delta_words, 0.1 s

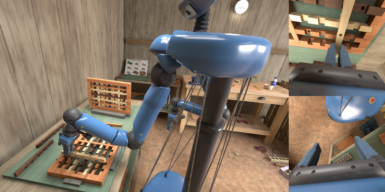R 268 672 995, 0 100 0, -62 0 -78, 94. L -359 563 565, -25 97 4, -19 0 -98, 13. Base. Camera 1472, 2 38 92, 100 -6 0

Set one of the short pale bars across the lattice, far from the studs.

R right 0 L right 3 down 2 near 4 ccw 2 close 13
